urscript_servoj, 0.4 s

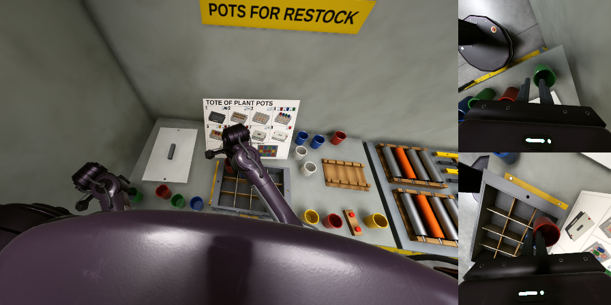R joints 9 -4 -40 99 9 -108 -88, 404 30 152, 0 0 -100, 87 50 0, 5. L joints -19 -8 37 119 31 -100 -99, 246 436 97, 0 0 -100, 50 86 0, 18. Torso joints 877. Base. Camera 120 11 752, 50 7 -86, 13 -99 0
servoj([0.1598, -0.0690, -0.7035, 1.7283, 0.1625, -1.8930, -1.5423]) # right
rq_move(244) # right
servoj([-0.3278, -0.1445, 0.6507, 2.0726, 0.5394, -1.7459, -1.7192]) # left
rq_move(213) # left
set_torso([0.877])
set_base([0.000, 0.000, 0.0000])

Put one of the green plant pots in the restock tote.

servoj([0.1541, -0.0664, -0.7010, 1.7243, 0.1611, -1.8826, -1.5440]) # right
rq_move(255) # right
servoj([-0.3273, -0.1494, 0.6482, 2.0676, 0.5390, -1.7372, -1.7187]) # left
set_base([0.000, 0.000, -0.0003])
